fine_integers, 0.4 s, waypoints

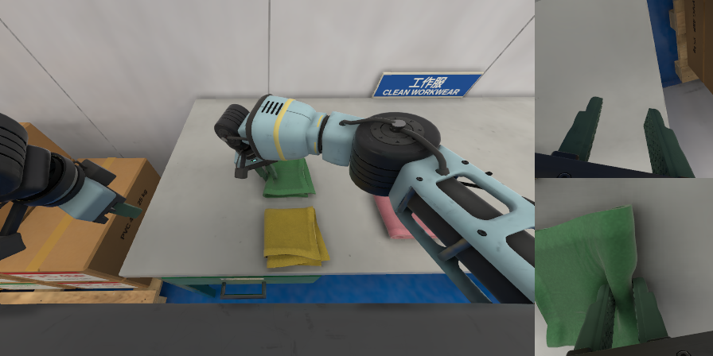R 558 -9 819, 0 -41 -91, 0 91 -41, 19. L 381 286 945, 26 0 -96, 47 87 13, 41. Base. Head 0 52. Camera 202 0 1266, 62 0 -79, 0 -100 0
55828,-860,81912,-73,30683,-6575,1890,38124,28584,94468,7221,27892,989,4104,0,0,0,-3,9084

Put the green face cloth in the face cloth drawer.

55824,-1145,81634,-62,30669,-6579,777,38139,28582,94464,7221,27894,988,4104,-3,3,0,4,9084
